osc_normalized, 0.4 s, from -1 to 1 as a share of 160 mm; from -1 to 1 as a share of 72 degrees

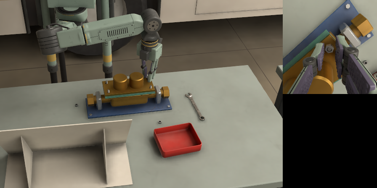R 512 324 124, 0 0 -100, 52 85 0, 18. Base. Camera 1814 242 1130, -76 3 -65, 2 100 3

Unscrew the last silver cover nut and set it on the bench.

[0.002, 0.001, 0.000, -0.001, 0.000, -0.642, 0.69, 0.000, 0.000, 0.000]
